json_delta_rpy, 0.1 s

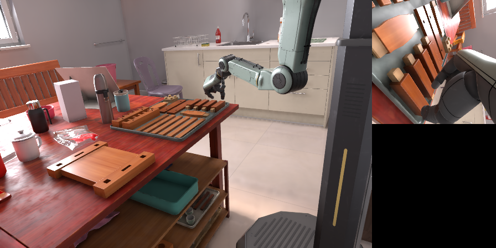R 579 -199 80, 11 -56 -82, 98 20 -1, 25, tips 20 24 149, 20 85 150, 8 52 89, -13 48 80. Base. Camera -255 902 469, 66 -66 -36, -73 -68 -9

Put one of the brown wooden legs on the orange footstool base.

{"arm": {"position": {"x": -0.4, "y": -0.1, "z": -0.2}, "grip": 0.05, "thumb": {"thumb_x": 1.0, "thumb_y": 11.9, "thumb_z": -2.7}, "index": {"index_x": 1.7, "index_y": -11.9, "index_z": -3.4}, "middle": {"middle_x": 0.1, "middle_y": -0.6, "middle_z": -3.8}, "ring": {"ring_x": 0.0, "ring_y": 0.5, "ring_z": -3.8}}}
